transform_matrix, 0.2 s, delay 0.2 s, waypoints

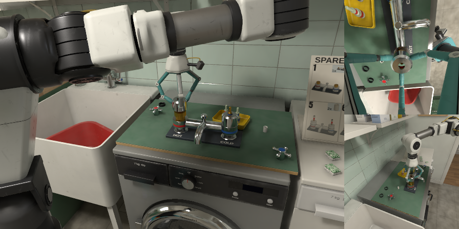R 314 -473 967, 0 0 -100, -31 95 0, 47, tips 0 -30 170, 26 15 171, -26 15 171. Base. Camera -461 -253 1383, 85 -21 -48, -27 -96 -6
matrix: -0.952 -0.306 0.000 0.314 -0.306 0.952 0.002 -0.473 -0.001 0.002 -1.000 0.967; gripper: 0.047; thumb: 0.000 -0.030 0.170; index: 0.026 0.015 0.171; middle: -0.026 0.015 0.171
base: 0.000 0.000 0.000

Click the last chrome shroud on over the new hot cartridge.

matrix: -0.953 -0.303 -0.001 0.313 -0.303 0.953 -0.004 -0.473 0.002 -0.003 -1.000 0.959; gripper: 0.031; thumb: 0.000 -0.010 0.162; index: 0.002 0.001 0.159; middle: -0.002 0.002 0.159
